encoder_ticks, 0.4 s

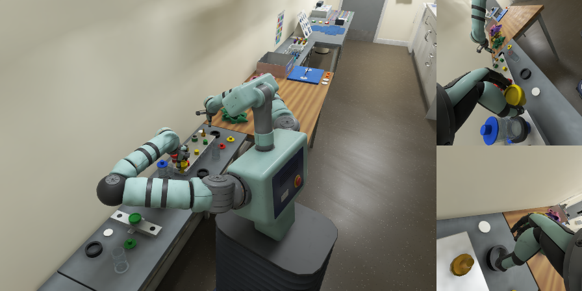R joints 106 67 -117 80 89 -66 115, 636 -411 877, 0 0 -100, 65 -76 0, 28, tips 13 12 92, 13 67 93, 5 37 62. L joints 91 70 -65 132 107 -65 36, 397 69 989, 0 1 -100, -38 93 1, 44, tips 12 -10 104, 17 -66 106, 3 -66 105. Torso joints 193. Base. Camera -326 794 1764, 49 -67 -56, -80 -60 2
3252,2806,711,2956,3059,1292,3362,28,13,12,92,13,67,93,5,37,62,3088,2842,1311,3549,3265,1313,2457,44,12,-10,104,17,-66,106,3,-66,105,193,0,0,2048

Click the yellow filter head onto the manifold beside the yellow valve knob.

3253,2806,712,2957,3060,1291,3362,30,13,10,91,13,68,92,5,37,63,3144,2631,1262,3350,3192,1286,2532,29,13,-25,102,17,-57,104,4,-61,104,193,0,0,2048
